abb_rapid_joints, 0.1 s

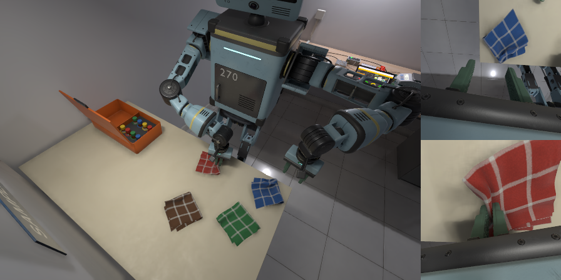R joints 72 0 -104 86 65 -76 76, 319 67 16, 0 -1 -100, 28 -96 1, 9. L joints 120 75 -122 120 -88 83 32, 336 389 221, -7 2 -100, -18 -98 -1, 54. Torso joints 518. Base. Camera 850 306 831, -58 -33 -74, -54 84 6
T_ROB_R: MoveAbsJ [72.1,0.5,-103.8,86.2,65.0,-76.4,75.9], vmax, fine, tool0;
T_ROB_R: g_MoveTo 8.8;
T_ROB_L: MoveAbsJ [120.4,75.5,-122.0,119.9,-88.1,82.7,32.3], vmax, fine, tool0;
T_ROB_L: g_MoveTo 54.2;
Set_torso [518.3];
Set_base [0.0,0.0,0.0];

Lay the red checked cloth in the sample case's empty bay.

T_ROB_R: MoveAbsJ [73.1,1.4,-102.9,88.4,65.7,-77.7,76.6], vmax, fine, tool0;
T_ROB_R: g_MoveTo 4.3;
Set_base [0.1,0.1,0.0];
